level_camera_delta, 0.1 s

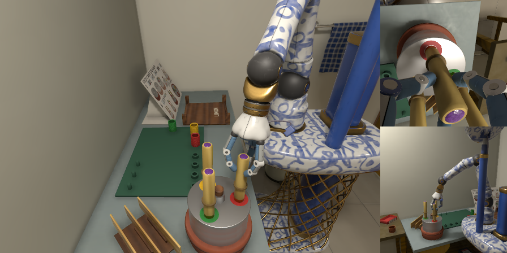R 118 402 419, -16 96 -23, -57 -27 -78, 24, tips 0 -20 145, 16 12 146, -18 12 146. Camera 692, -3 54 84, 100 5 0

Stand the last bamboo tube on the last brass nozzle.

R500502501500500500486t500504498i491496496m509495496
